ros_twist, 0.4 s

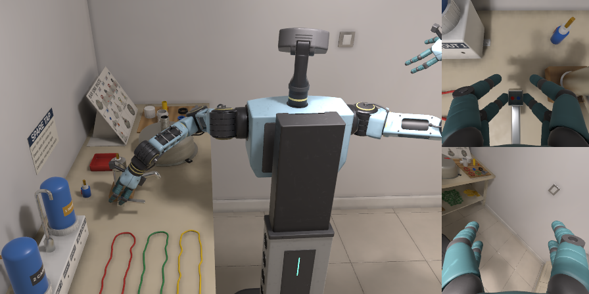R 264 -500 1353, 79 29 -53, 55 -72 42, 112, tips 19 -66 131, 19 66 131, -19 66 131, -19 -66 131. L 82 621 908, 3 55 -83, 100 -5 1, 43, tips 19 30 131, 19 -30 131, -19 -18 132, -19 19 132. Base. Camera -1166 326 1808, 87 -6 -49, -7 -100 0

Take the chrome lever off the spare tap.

right_twist: {linear: {x: -0.001, y: 0.001, z: 0.000}, angular: {x: 0.00, y: 0.00, z: 0.00}}
right_gripper: {position: 0.112}
right_thumb: {thumb_x: 0.000, thumb_y: 0.000, thumb_z: 0.000}
right_index: {index_x: 0.000, index_y: 0.000, index_z: 0.000}
right_middle: {middle_x: 0.000, middle_y: 0.000, middle_z: 0.000}
right_ring: {ring_x: 0.000, ring_y: 0.000, ring_z: 0.000}
left_twist: {linear: {x: -0.003, y: -0.001, z: -0.079}, angular: {x: 0.00, y: 0.00, z: 0.00}}
left_gripper: {position: 0.044}
left_thumb: {thumb_x: 0.000, thumb_y: 0.000, thumb_z: 0.000}
left_index: {index_x: 0.000, index_y: 0.000, index_z: 0.000}
left_middle: {middle_x: 0.000, middle_y: 0.000, middle_z: 0.000}
left_ring: {ring_x: 0.000, ring_y: 0.000, ring_z: 0.000}
cmd_vel: {linear: {x: 0.000, y: 0.000}, angular: {z: 0.000}}
